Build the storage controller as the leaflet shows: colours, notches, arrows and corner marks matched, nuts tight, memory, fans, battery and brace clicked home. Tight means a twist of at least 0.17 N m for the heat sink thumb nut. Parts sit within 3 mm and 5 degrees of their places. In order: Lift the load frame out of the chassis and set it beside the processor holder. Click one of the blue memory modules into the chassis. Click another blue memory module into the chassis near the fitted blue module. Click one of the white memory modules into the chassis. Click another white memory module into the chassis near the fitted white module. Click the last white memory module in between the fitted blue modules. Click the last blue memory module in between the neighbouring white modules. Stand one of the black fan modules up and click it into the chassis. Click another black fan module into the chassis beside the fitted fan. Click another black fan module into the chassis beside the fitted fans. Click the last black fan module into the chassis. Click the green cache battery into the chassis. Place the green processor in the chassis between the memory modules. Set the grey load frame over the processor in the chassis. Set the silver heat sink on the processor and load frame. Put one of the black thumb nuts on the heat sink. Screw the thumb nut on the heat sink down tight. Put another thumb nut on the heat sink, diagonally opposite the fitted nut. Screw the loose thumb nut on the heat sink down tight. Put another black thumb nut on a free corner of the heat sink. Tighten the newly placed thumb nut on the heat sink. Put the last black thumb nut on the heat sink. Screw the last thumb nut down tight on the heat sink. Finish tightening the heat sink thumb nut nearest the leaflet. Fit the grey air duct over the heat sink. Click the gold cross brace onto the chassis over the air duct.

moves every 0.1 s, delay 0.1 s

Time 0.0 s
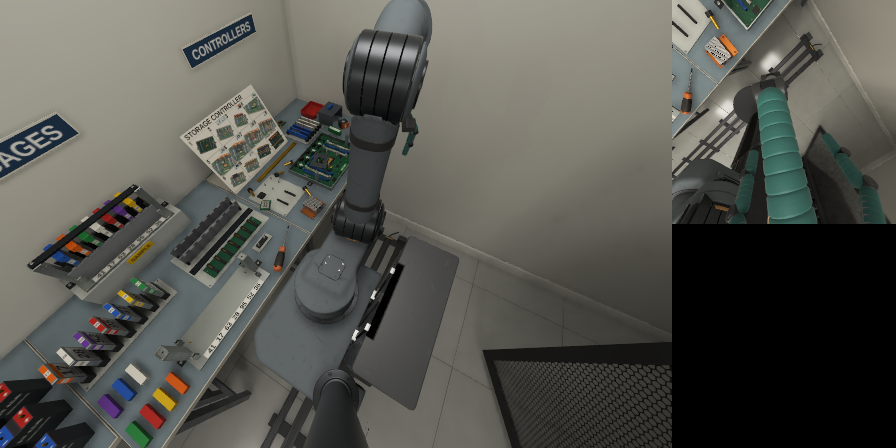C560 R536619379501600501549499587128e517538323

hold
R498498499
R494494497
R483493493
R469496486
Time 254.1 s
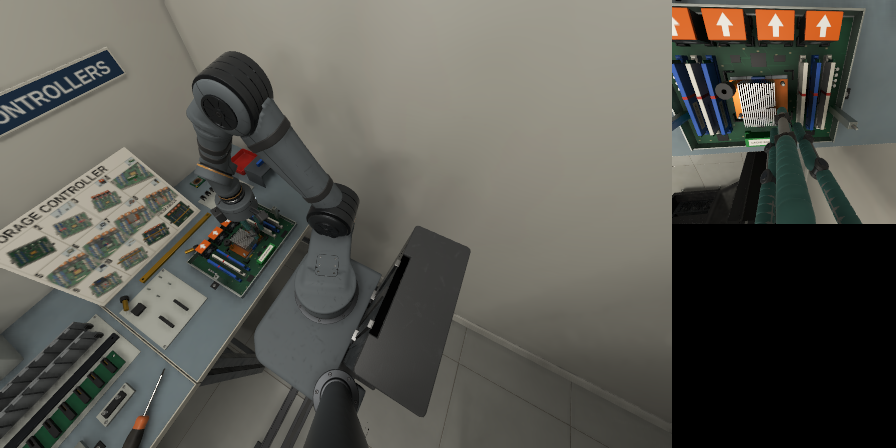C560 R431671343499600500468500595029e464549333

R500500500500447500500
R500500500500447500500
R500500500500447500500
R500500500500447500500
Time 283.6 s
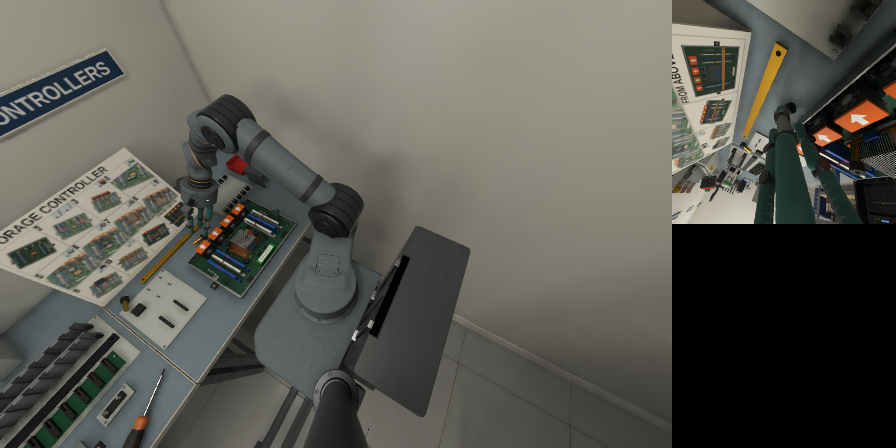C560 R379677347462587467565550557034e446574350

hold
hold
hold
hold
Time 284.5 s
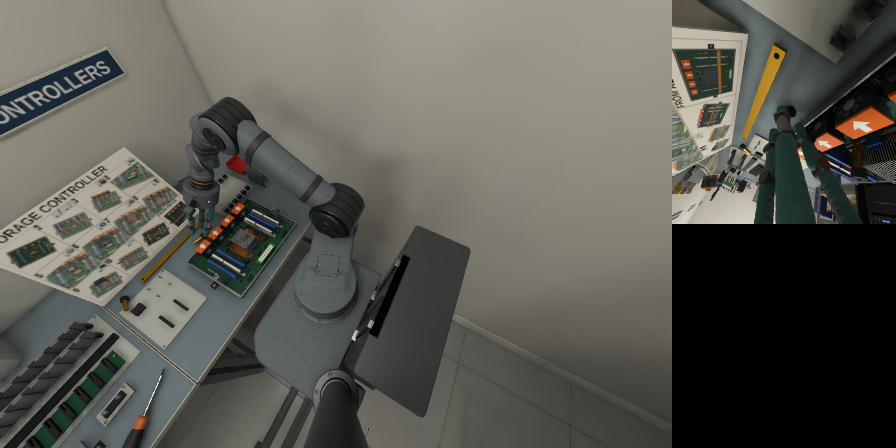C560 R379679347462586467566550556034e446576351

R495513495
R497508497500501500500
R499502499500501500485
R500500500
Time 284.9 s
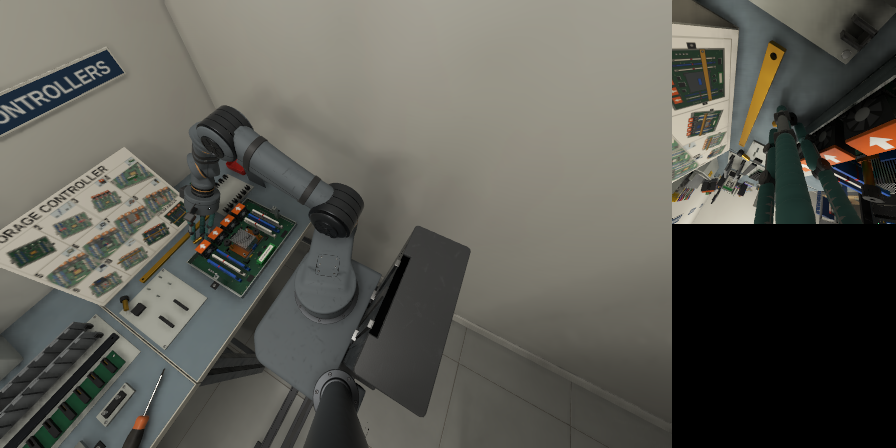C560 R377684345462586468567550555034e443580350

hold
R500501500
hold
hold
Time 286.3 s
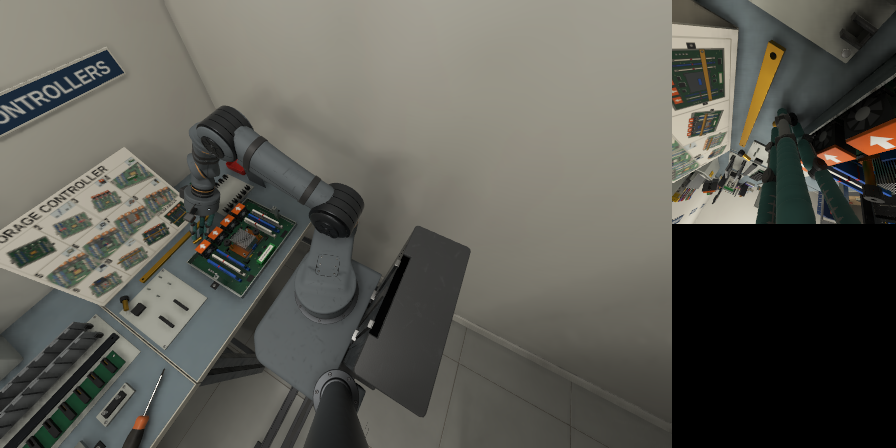C560 R377683345461586468567550555024e444579350

R505466500500501494500
R512462500501503486500
R520466501502506477500
R527477503505509469500
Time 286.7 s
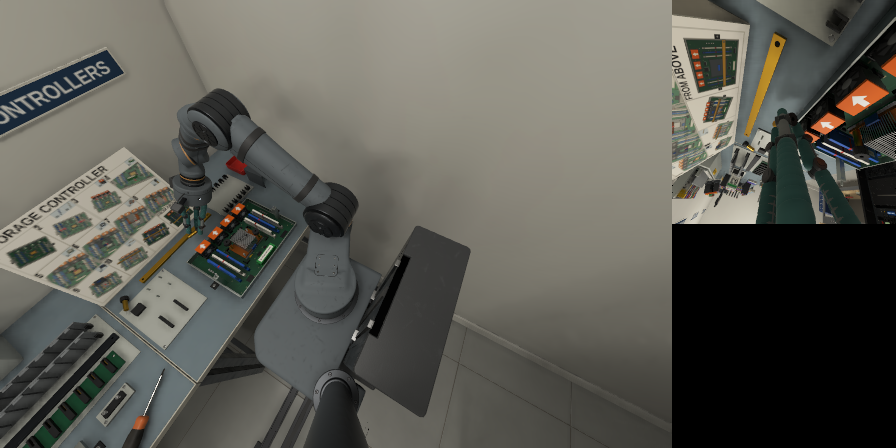C560 R379670346469590469573544553024e444568348

R531487504507512464500
R532494505510513463500
R533498505512512463500
R534499504513512464500
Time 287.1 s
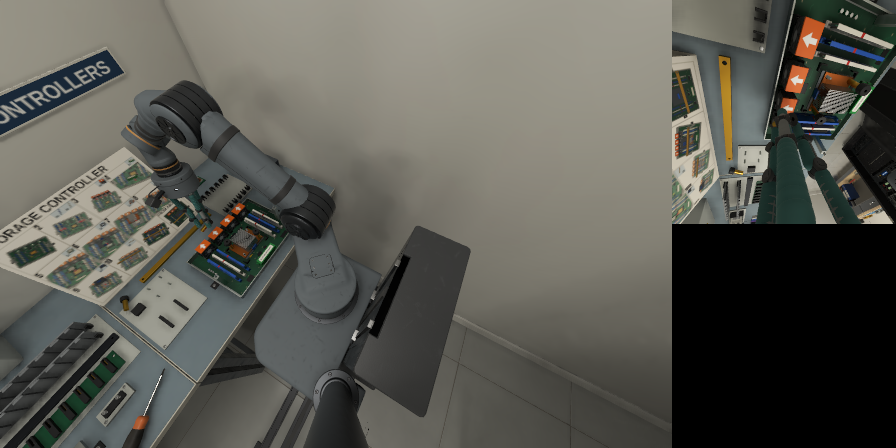C560 R392663347510597479591499541024e433564342

R533499503515511464500
R533499503516510464500
R530500502517509466500
R526510502516507472500
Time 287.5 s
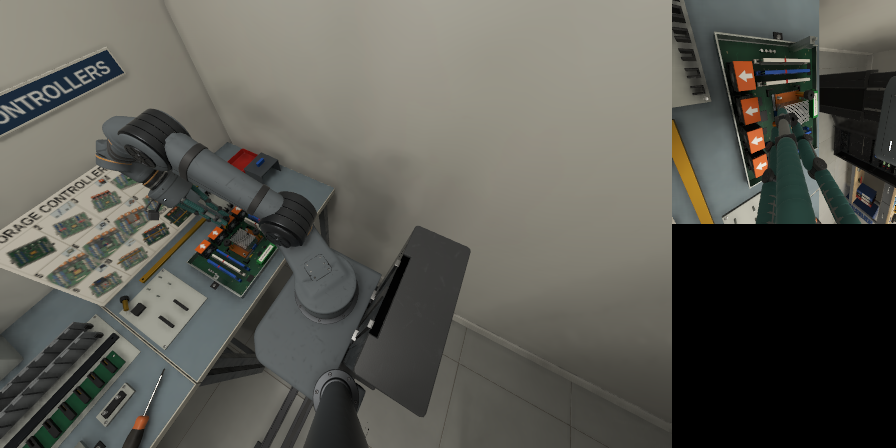C560 R407662349556582492582446519024e414575337

R519520501512505479500
R511520501507502489500
R503516500
R501508500
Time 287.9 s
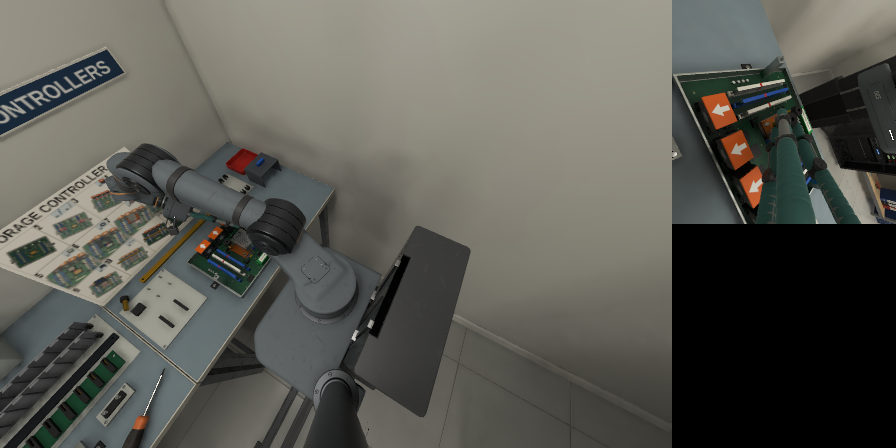C560 R416668350579561499561421501024e403590334

hold
R500500500
hold
hold
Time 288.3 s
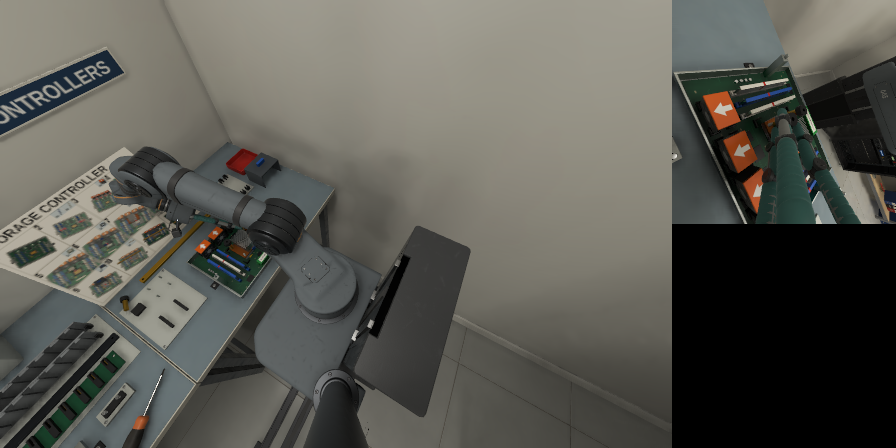C560 R416670350579561500561421501024e403591334

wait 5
R499501501
R498503502
R500504502
R502504502
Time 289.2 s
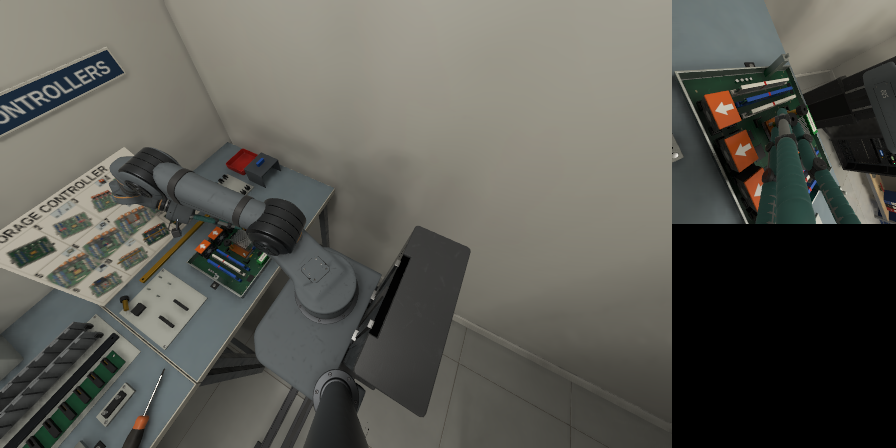C560 R415671350579561500561421502024e402593334

R502503501
R500502500
R499503499
hold
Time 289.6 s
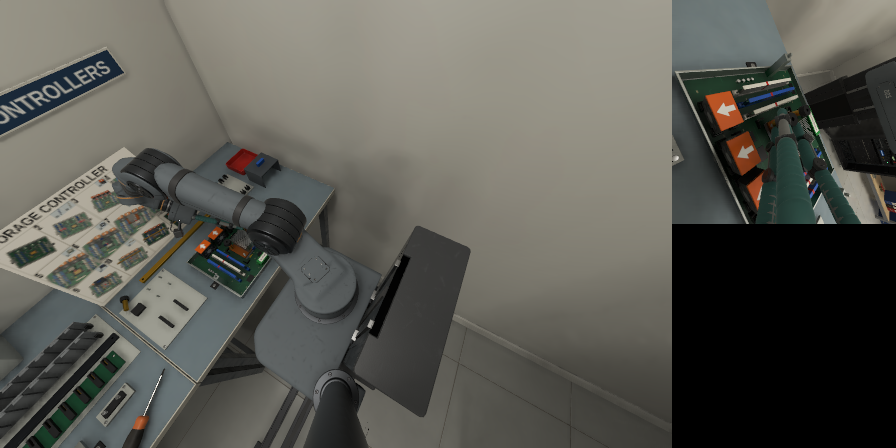C560 R416673350579561500561421501024e402593334

R500501500
hold
hold
hold
R499500500500500500515
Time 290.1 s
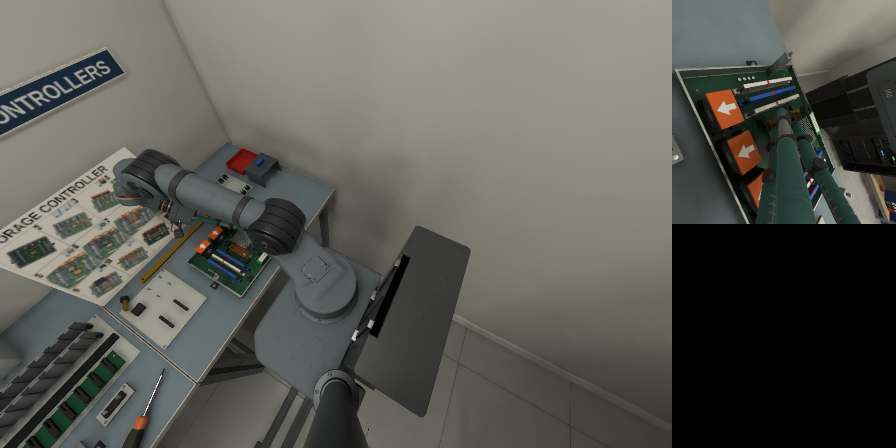C560 R416673350579561500561421501024e402594334

hold
R500500500
hold
hold
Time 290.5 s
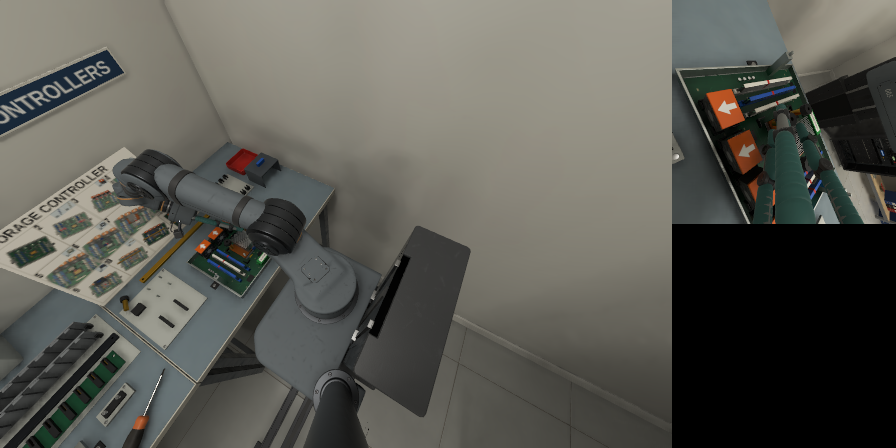C560 R415673350579561500561421501039e402594334

R501500501500500506500
R502499501500500513500e524474507
R505498501500500520500
R506498501500500527500
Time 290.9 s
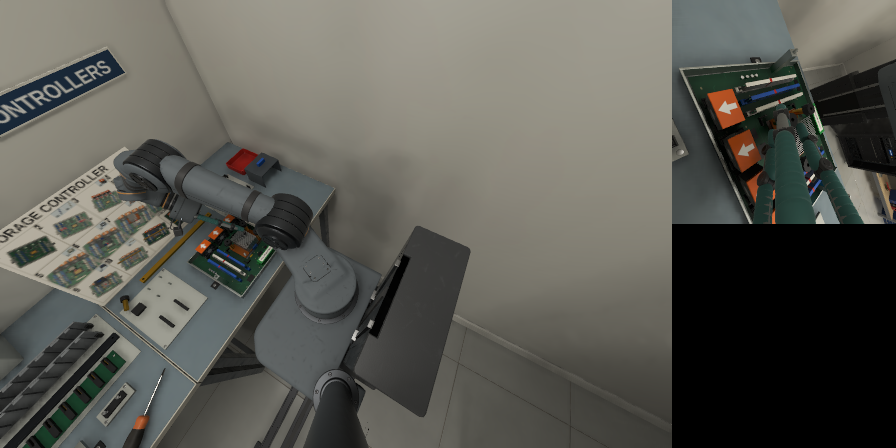C560 R416673350570571501571430502039e407588335

R504497500500501530500
R504497500499501531500
R504498500499501531500
R503499500499501530500
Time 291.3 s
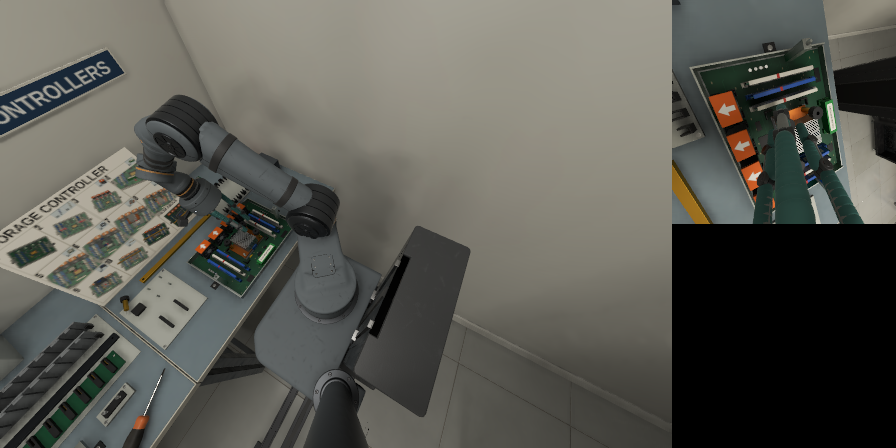C560 R418672350532595500595468501039e433567337

R502499501500500524500
R501499501500500517500
R500500500499500508500
hold
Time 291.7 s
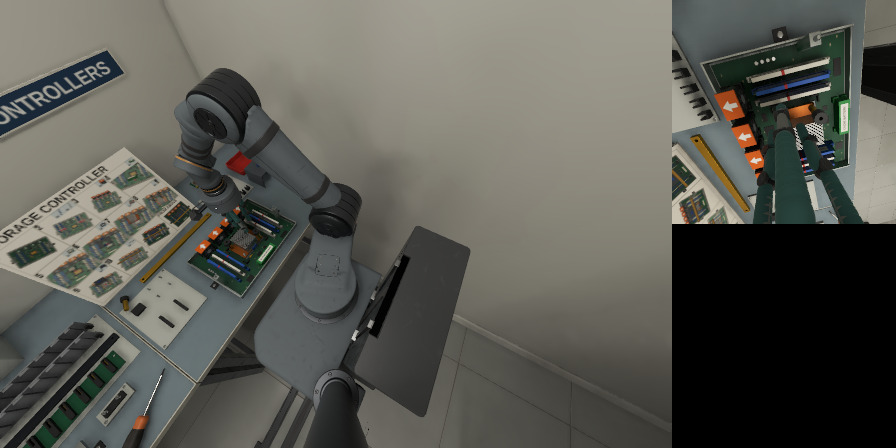C560 R419672350500600501600500500039e457556337

R499501501
hold
hold
R499499499500500501490
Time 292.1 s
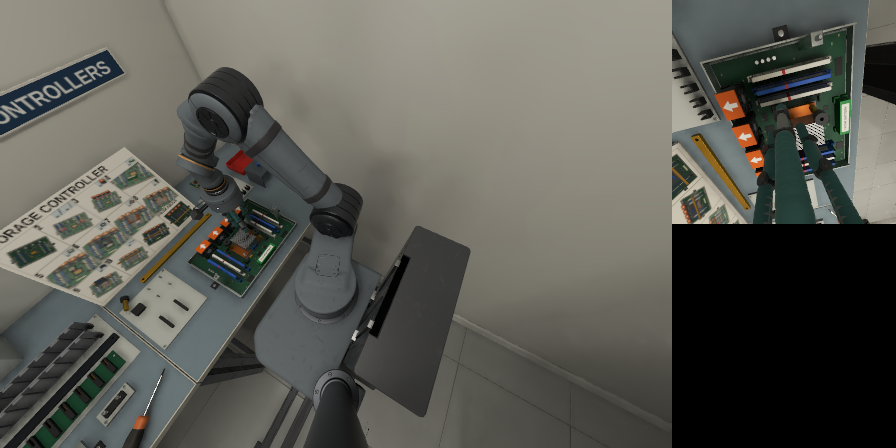C560 R419672350500600500600500500039e457556337

R498499499500503501473
R499500499500521500500
R500500500500541500500
R500500500501550500500
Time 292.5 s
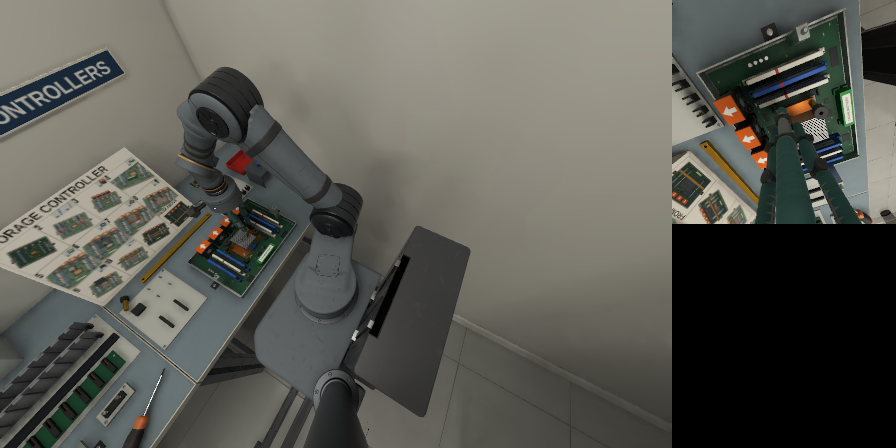C560 R418672350499600500598500478024e457556337

R499500501501551500500
R499500501500551500500
R500499501500551500491
R500499501500551500500
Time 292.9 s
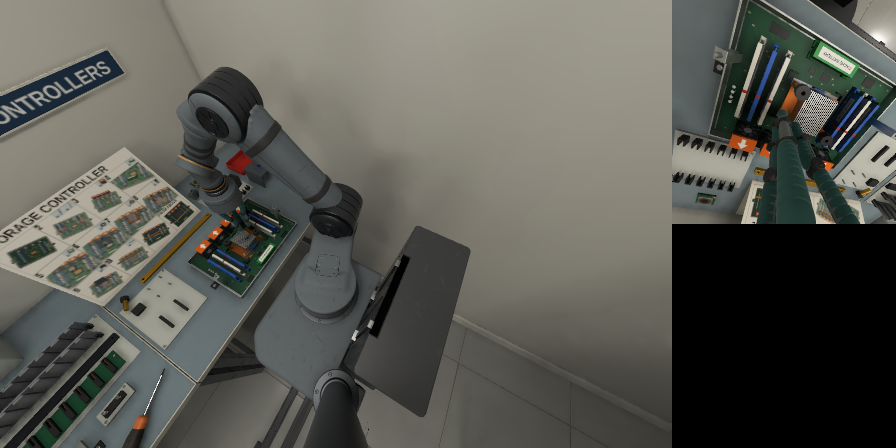C560 R419672350499600500546500411020e458555337

R500499501500548500500e503502500
R500499501500529500500
R500499501500510500500
hold
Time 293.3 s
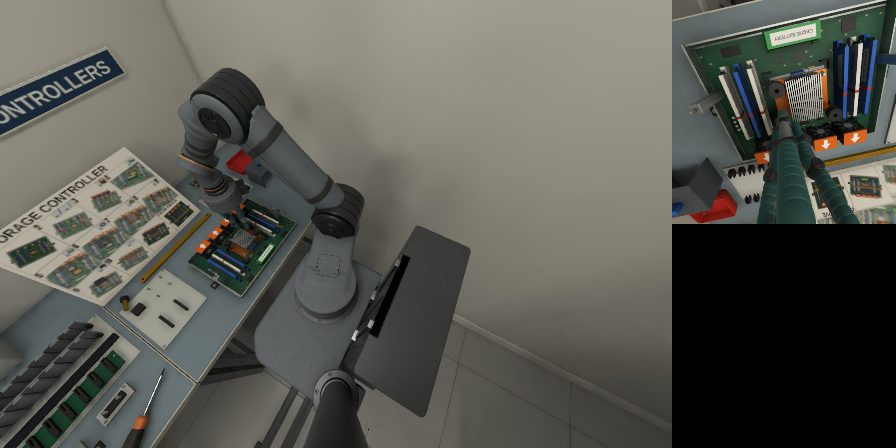C560 R419672350499600500501500400019e458556337

hold
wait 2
R500499501500477500510
R500499501500453500500
R499500500500445500500
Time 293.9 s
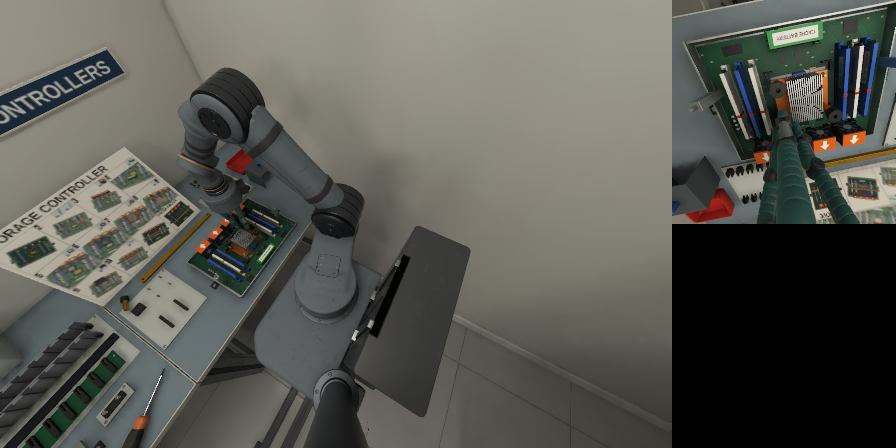C560 R419672350499600500514500401021e458556337

R500501499500446500500
R500500500500446500500
R500500500500446500500
R500500499500446500500
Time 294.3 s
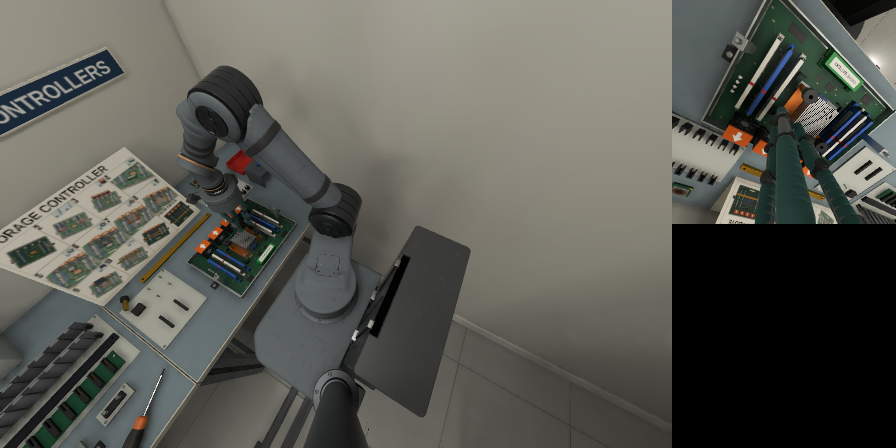C560 R418671350499600500583501444030e457555337

R500500500500446500500e504501499
R501500500500446500500
R501500500500446500500
R499500500500446500500
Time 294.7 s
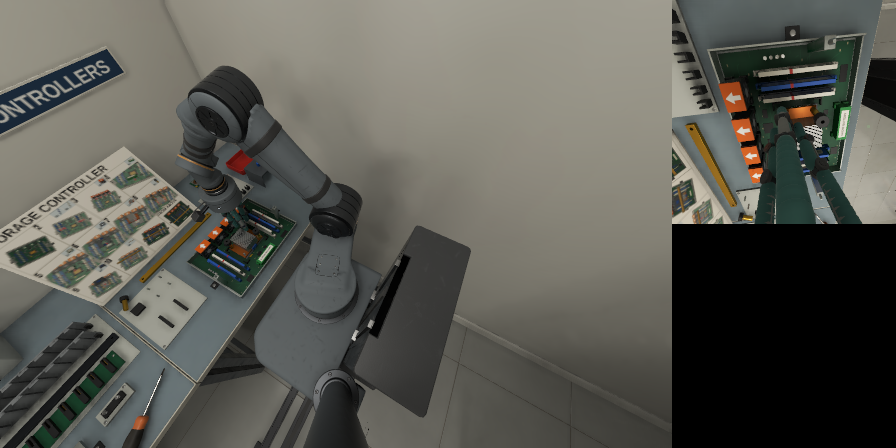C560 R418671350499600501594501533030e457555336

R500500500500446500500
R500500500500446500500
R500500500500446500500
R500500500500446500500
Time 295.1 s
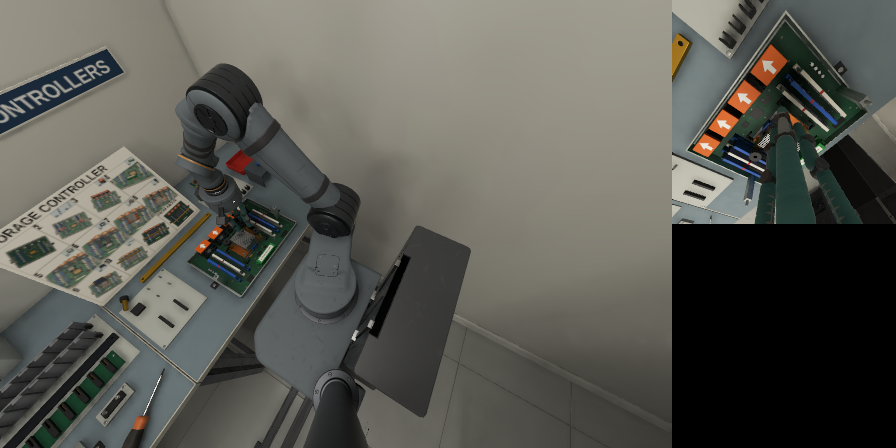C560 R418671350499600501540500592030e457554337

R500500500500445500500
R500500500500446499500
R500500500500446499500
R500500500500446500500
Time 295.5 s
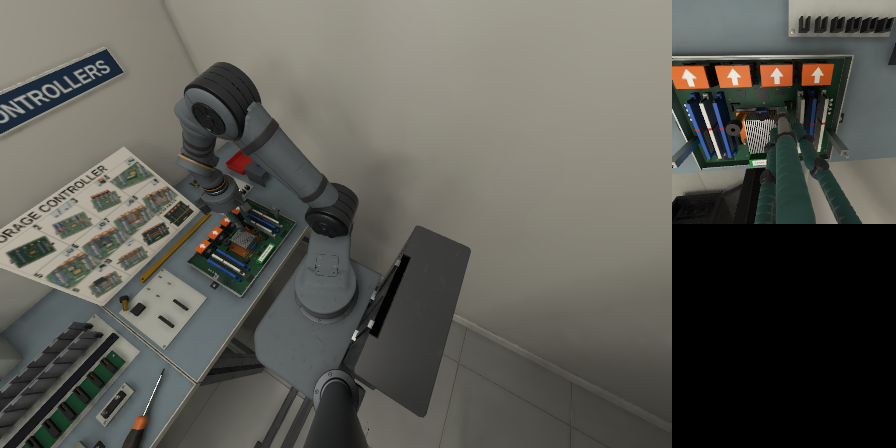C560 R418671350499600500468499595030e456554337

R500500500500446500500
R500500500500446500500e502502500
R500500500500453500482
R501500500500491500500
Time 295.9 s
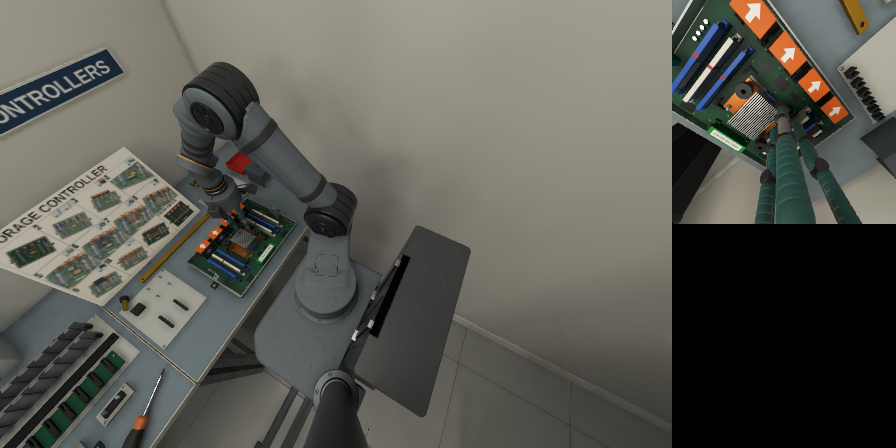C560 R419671350499600500409499541030e457554337

R500500500500533500500
R499500500500551500500
R499500501500554500500
R499500501500555500500
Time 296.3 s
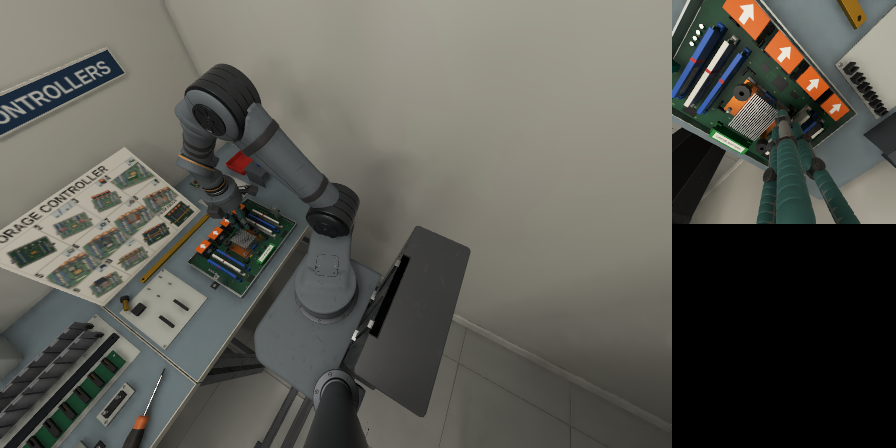C560 R419672350499600500429499571020e456554337

R500500500500555500500
R500500500500555500500e502502500
R499500500500555500500
R499500500500554500500
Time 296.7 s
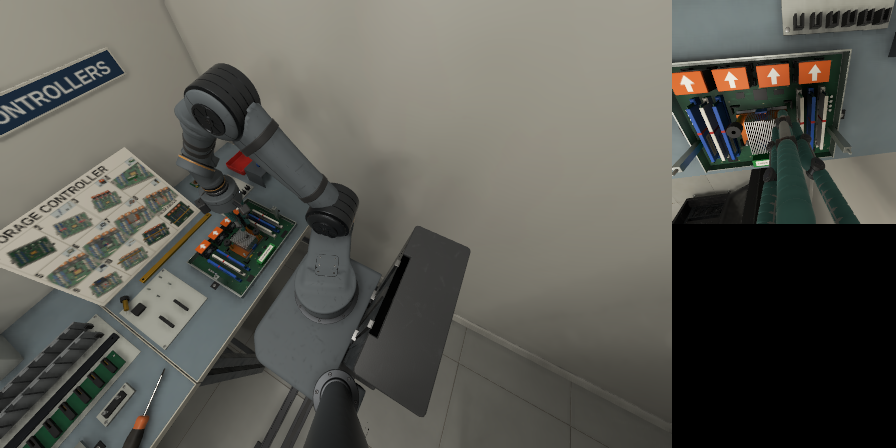C560 R419672350499600500506500600020e457555337

R499500500500554500500
R499500500500554500500
R499500500500554500500e504502499
R499500500500554500500
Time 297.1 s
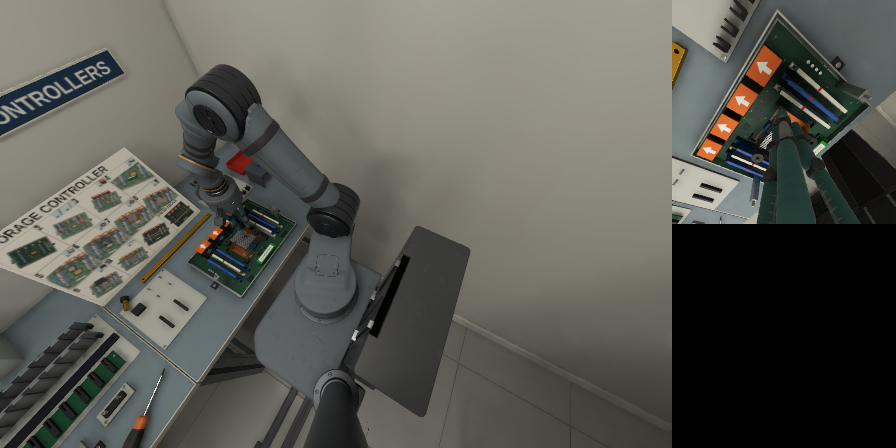C560 R419672350499600500577500564020e457555337

R499500500500554500500
R499499500500555500500
R499499500500554500500
R499499501500554500500
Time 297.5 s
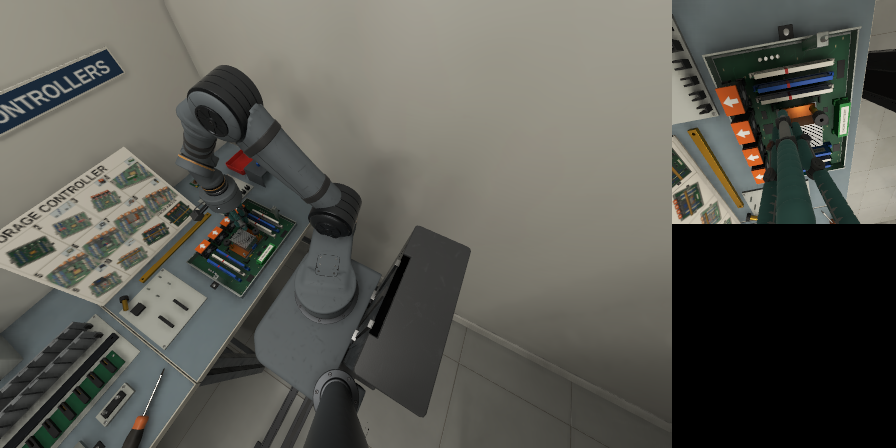C560 R419671350499600500599501486020e457555337

R499499501500554500500
R499499501500554500500
R499499501500554500500e503503500
R499499501500555500500
